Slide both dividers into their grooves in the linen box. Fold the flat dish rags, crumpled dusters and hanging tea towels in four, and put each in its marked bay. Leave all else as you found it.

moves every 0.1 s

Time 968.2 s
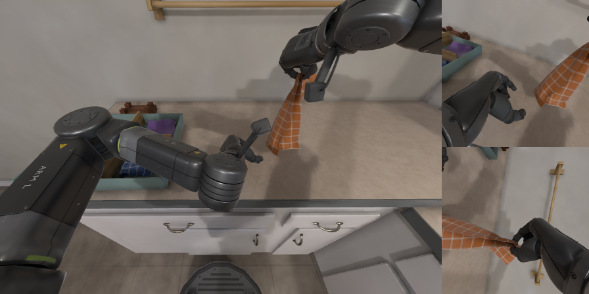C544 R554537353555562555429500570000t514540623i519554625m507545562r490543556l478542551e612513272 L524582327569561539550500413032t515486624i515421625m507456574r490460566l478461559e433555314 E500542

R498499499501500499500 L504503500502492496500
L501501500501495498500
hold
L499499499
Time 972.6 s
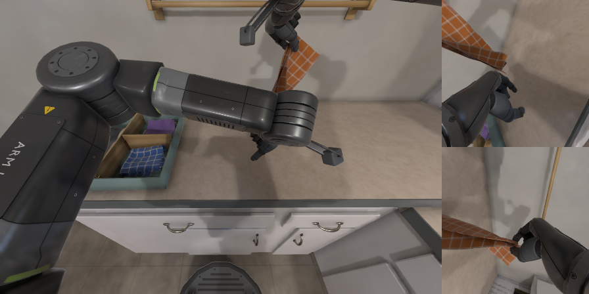C544 R549524368573563526467500594000t514541623i519554625m507545562r490543556l478542551e583501285 L529582329469593518452502412025t515481624i515426625m507456574r490460566l478461559e453527308 E500542

R495497502500505500500 L506496500507510512500e515503499
R495498501500505500500 L506497500507510512500e514503499
R495498501500505499500 L505496500507511511500e512500498
R495498501500506499500 L505496500507511511500e510502499
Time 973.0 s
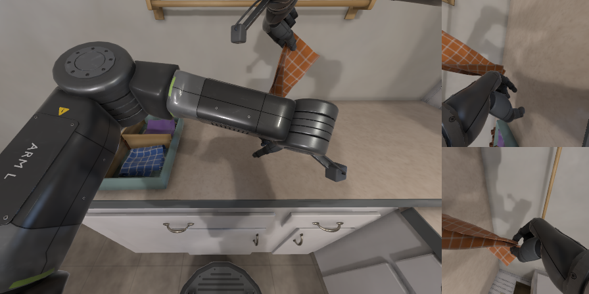C544 R547524368575563521473500596000t514541623i519554625m507545562r490543556l478542551e579501287 L531581329458585532440501420025t515481624i515426625m507456574r490460566l478461559e459527307 E500542

R495498501500506500500 L505496500508510510500e511506500
R495499501500506500500 L505496500508509510500e510503499
R496499501500505500500 L505496501508509510500e509500498
R496499501500505500500 L504494502508509510500e507499498
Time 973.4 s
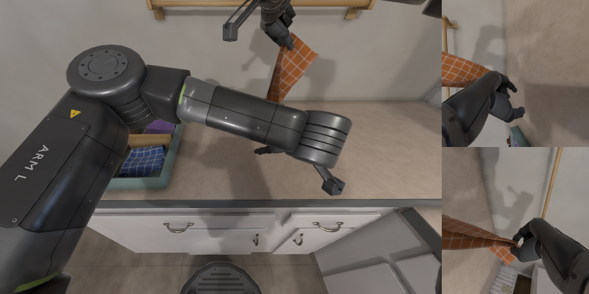C544 R546523369576563515481500598000t514541623i519554625m507545562r490543556l478542551e574500289 L533579331452575546431499428025t515481624i515426625m507456574r490460566l478461559e463528307 E500542

R496499500500506500500 L504494502509509509500e506504500
R495499500501506500500 L504493502510509508500e505503500
R494498501501506500500 L504493503511510508500e504505501
R495498501500506500500 L504491504511510509500e503507502
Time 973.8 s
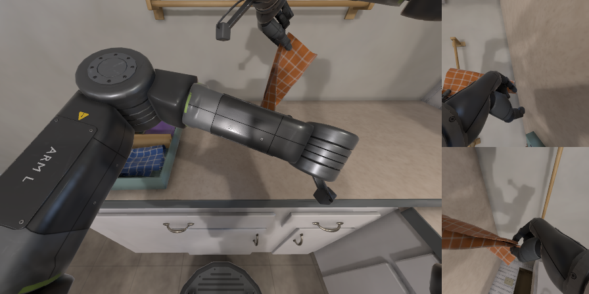C544 R545524370577563509489500599000t514541623i519554625m507545562r490543556l478542551e569501290 L535576333450562561422499437025t515481624i515426625m507456574r490460566l478461559e465529307 E500542

R495498500500506500500 L504491504512509508500e501509503
R495499500500506500500 L504490505512509508500e501509503
R495499500500506500500 L503491505513509508500e500509503
R495499500500506500500 L503490506513509507500e497509504
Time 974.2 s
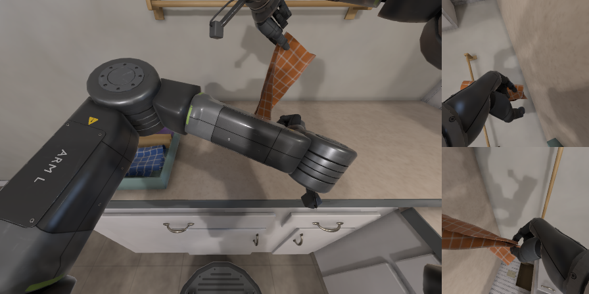C544 R543524370577564502497500600000t514541623i519554625m507545562r490543556l478542551e564502292 L537573335453546575415499447025t515481624i515426625m507456574r490460566l478461559e466532308 E500542

R495499500500506500500 L503490507513509507500e496509504
R495498500500506501500 L503489507513509506500e493510505
R495498500500506501500 L503490506513509506500e493511505
R496498499500504500500 L502492504510507504500e494509504
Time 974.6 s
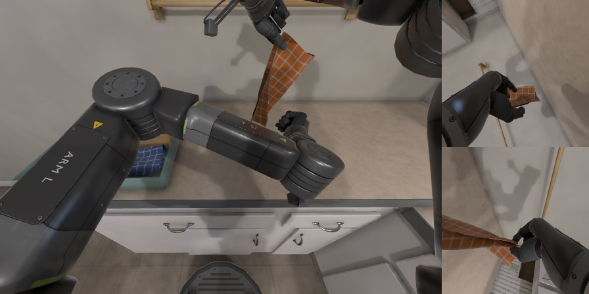C544 R542523370576565496505500600000t514541623i519554625m507545562r490543556l478542551e559503293 L539568339459528587409500458025t515481624i515426625m507456574r490460566l478461559e464536309 E500542

R497499499501503500500 L501494503508505503500e496508503
L500496501505503502500
R499499499500501500500
hold
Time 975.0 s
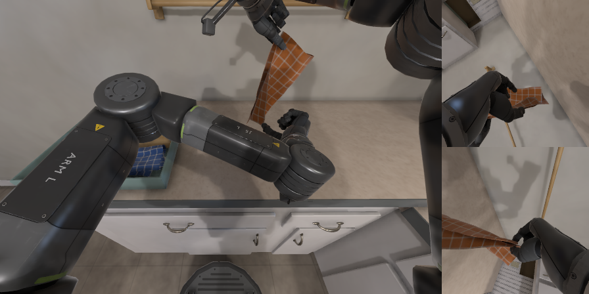C544 R542523370576565494508500600000t514541623i519553625m507545562r490543556l478542551e557503293 L540566340463520591407500462025t515481624i515426625m507456574r490460566l478461559e463538310 E500542

hold
hold
hold
hold
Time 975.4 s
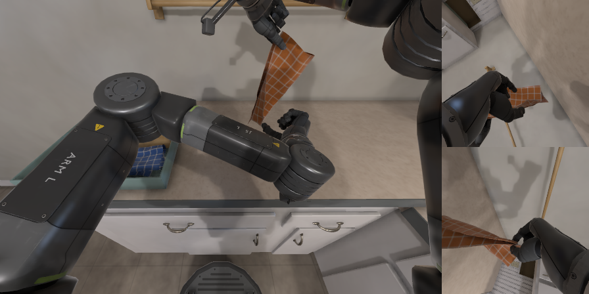C544 R542523370576565494508500600000t514541623i519553625m507545562r490543556l478542551e557503294 L540566340463520591407500462025t515481624i515426625m507456574r490460566l478461559e463538310 E500542

hold
hold
hold
hold
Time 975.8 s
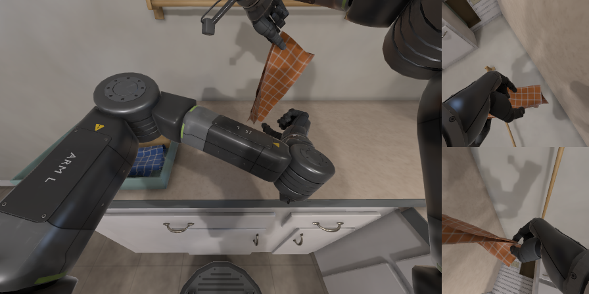C544 R542523370576565494508500600000t513541623i519553625m507545562r490543556l478542551e557503294 L540566340463520591407500462025t515481624i515426625m507456574r490460566l478461559e463538310 E500542

hold
hold
hold
hold
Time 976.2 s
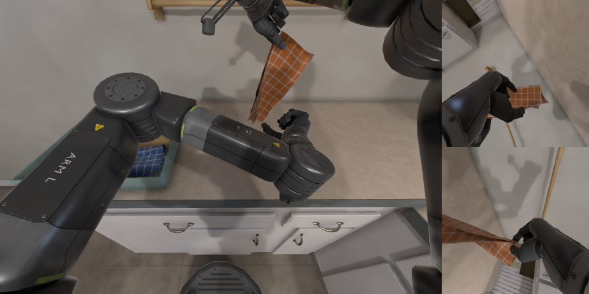C544 R542523370576565494508500600000t513541623i519553625m507545562r490543556l478542551e557503294 L540566340463520591407500462025t515481624i515426625m507456574r490460566l478461559e463538310 E500542

hold
hold
hold
hold
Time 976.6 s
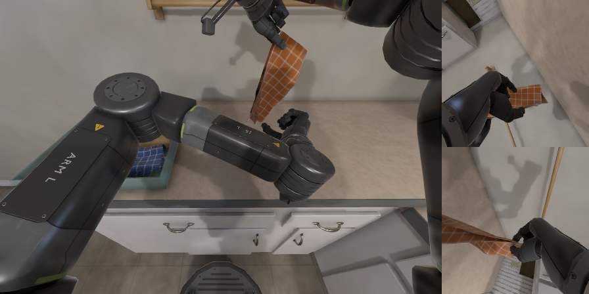C544 R542523370576565494508500600000t513541623i519553625m507545562r490543556l478542551e557503294 L540566340463520591407500462025t515481624i515426625m507456574r490460566l478461559e463538310 E500542

hold
hold
hold
hold
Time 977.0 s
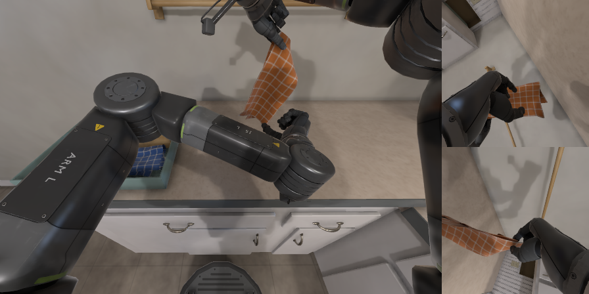C544 R542523370576565494508500600000t513541623i519553625m507545562r490543556l478542551e557503294 L540566340463520591407500462025t515481624i515426625m507456574r490460566l478461559e463538310 E500542

hold
hold
hold
hold
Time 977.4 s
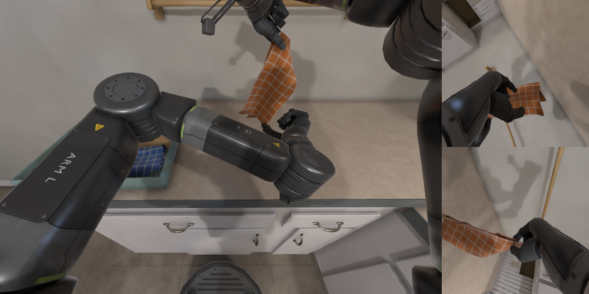C544 R542523370576565494508500600000t513541623i519553625m507545562r490543556l478542551e557503294 L540566340463520591407500462025t515481624i515426625m507456574r490460566l478461559e463538310 E500542

hold
hold
hold
hold
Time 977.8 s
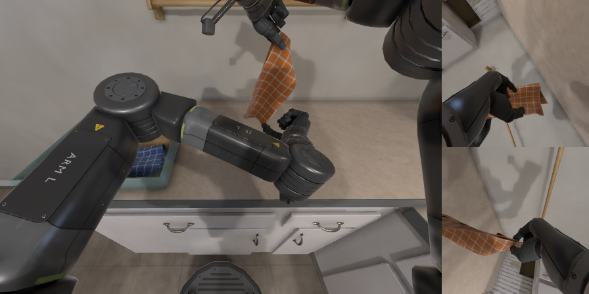C544 R542523370576565494508500600000t513541623i519553625m507545562r490543556l478542551e557503294 L540566340463520591407500462025t515481624i515426625m507456574r490460566l478461559e463538310 E500542

hold
hold
hold
hold
